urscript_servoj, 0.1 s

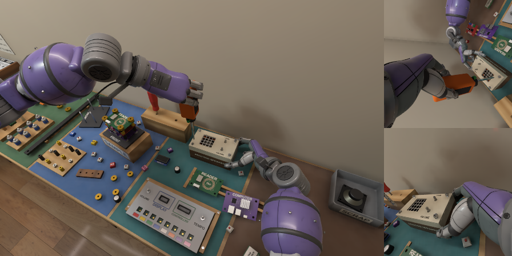R joints 51 21 -20 66 81 -50 1, 593 -84 38, -9 80 -59, 99 11 0, 74, tips 15 4 125, 24 93 126, 6 93 125, -11 43 55. L joints 92 42 -62 113 63 -58 -39, 556 43 272, 70 3 -72, 2 100 6, 35, tips 20 -25 128, 22 -77 129, 2 -74 131, -16 -72 125. Torso joints 456. Base. Camera 182 -198 630, 58 36 -74, 45 -89 -7
servoj([0.8960, 0.3599, -0.3568, 1.1566, 1.4107, -0.8687, 0.0100]) # right
rq_move(59) # right
set_thumb([0.015, 0.004, 0.125]) # right
set_index([0.024, 0.093, 0.126]) # right
set_middle([0.006, 0.093, 0.125]) # right
set_ring([-0.011, 0.043, 0.055]) # right
servoj([1.6064, 0.7282, -1.0859, 1.9724, 1.0922, -1.0199, -0.6886]) # left
rq_move(161) # left
set_thumb([0.020, -0.025, 0.128]) # left
set_index([0.022, -0.077, 0.129]) # left
set_middle([0.002, -0.074, 0.131]) # left
set_ring([-0.016, -0.072, 0.125]) # left
set_torso([0.456])
set_base([0.000, 0.000, 0.0000])

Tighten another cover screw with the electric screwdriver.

servoj([0.8949, 0.3599, -0.3564, 1.1566, 1.4121, -0.8684, 0.0071]) # right
rq_move(98) # right
set_thumb([0.018, 0.052, 0.114]) # right
set_index([0.022, 0.068, 0.125]) # right
set_middle([0.006, 0.069, 0.122]) # right
servoj([1.6305, 0.7069, -1.0773, 1.8223, 1.2893, -0.9727, -0.9594]) # left
rq_move(201) # left
set_thumb([0.014, -0.065, 0.114]) # left
set_index([0.022, -0.062, 0.128]) # left
set_middle([0.004, -0.060, 0.127]) # left
set_ring([-0.014, -0.058, 0.122]) # left
set_base([0.000, 0.000, 0.0003])
